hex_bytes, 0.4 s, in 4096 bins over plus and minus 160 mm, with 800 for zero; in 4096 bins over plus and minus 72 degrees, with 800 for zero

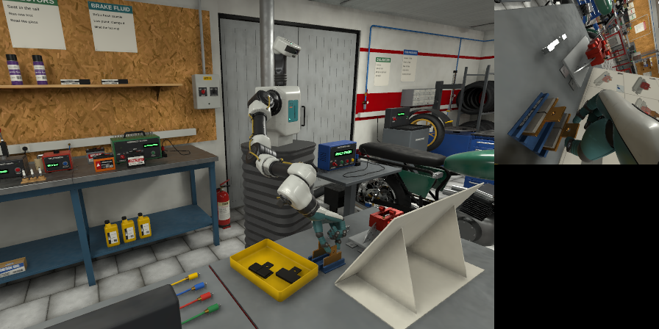R 249 465 756, 21 91 -36, 86 0 51, 12, tips 15 28 124, 15 66 125, 6 43 74, -10 40 66, -21 39 59. Base. Camera 533, -1 25 97, 100 3 0

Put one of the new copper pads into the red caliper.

7CD7FF790800800800FFF80287D7D58117757D38018027C88017FF7C68078007D7800800800
